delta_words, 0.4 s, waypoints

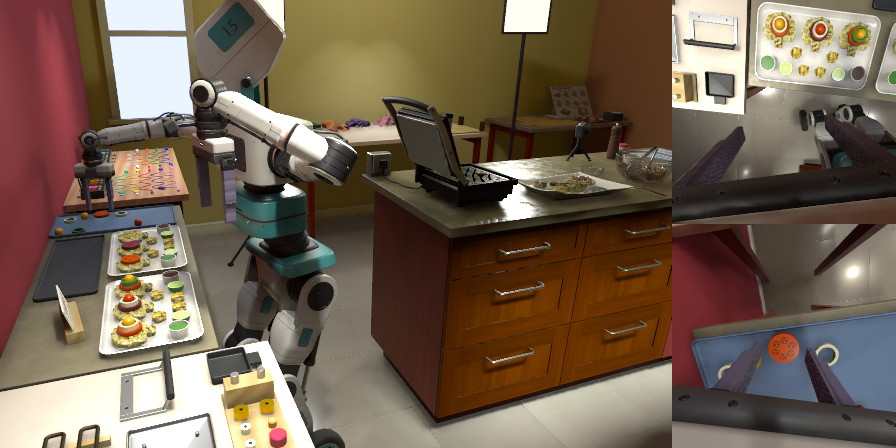R -887 609 1861, 0 100 0, 100 0 6, 69. L -269 371 1122, 0 100 0, -57 0 82, 128. Base. Camera 648, 0 34 94, 100 0 0

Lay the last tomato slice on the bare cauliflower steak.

R down 21 tipaway 0 L right 0 B500500500
